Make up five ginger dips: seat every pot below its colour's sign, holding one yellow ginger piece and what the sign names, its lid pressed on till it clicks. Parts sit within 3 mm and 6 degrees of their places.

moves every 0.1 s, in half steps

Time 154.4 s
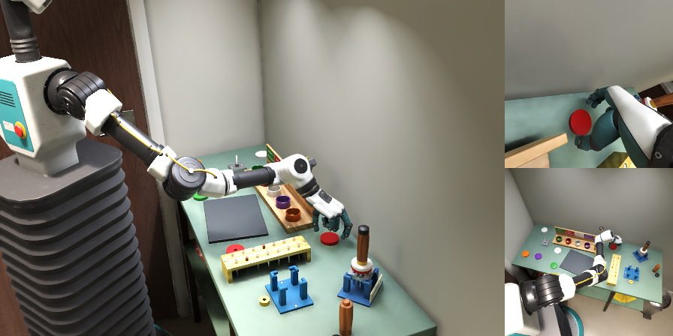C528 R546715548500600500591500458068t515505624i524588625m506588625r490540566l479539559e447657531

hold
hold
hold
R496494499
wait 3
R497514500t500506500i500495500m500495500
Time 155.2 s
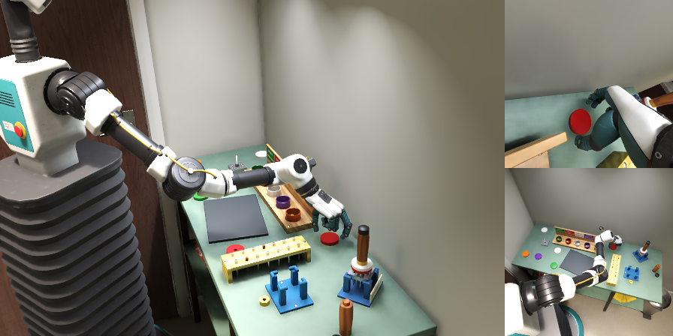C528 R546715548500600500591500458068t515505624i524588625m506588625r490540566l479539559e447657531

R499530502
R499530502i500495500m500495500
R499512502t500505500i500495500m500495500
R497502500i500495500m500495500
R496498499t500504500i500495500m500495500
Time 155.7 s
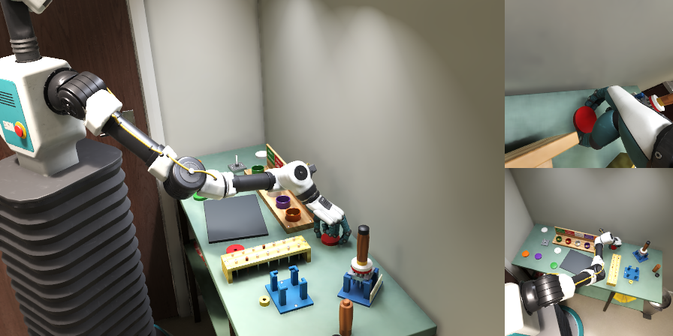C528 R547721548500600500591500458053t515513624i524581625m506581625r490540566l479539559e447658535

Rt500499500i500495500m501500500
Ri500499500
Rt501513499i499495499m500495499r500500499l500500499
Rt502526496i499490499m499489498r500500497l500500498
Rt503534492i498484497m499484496l501500497
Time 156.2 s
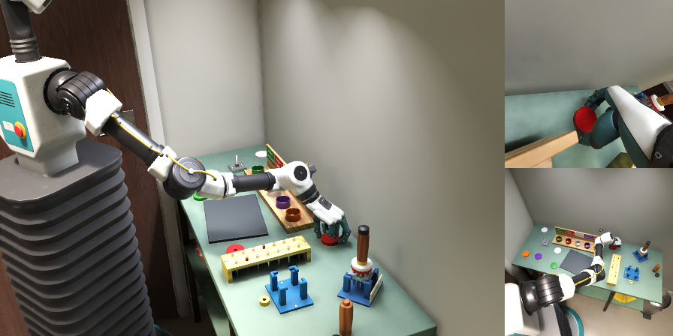C528 R547721547500600500591500458049t515515624i524578625m506579625r490540565l479539558e446658535

Rr500500497
Rt502533491i498482496m500482495r500500497l501501497
Ri498482497
Rr499500497l500500498
R496492502r499500497l500500498
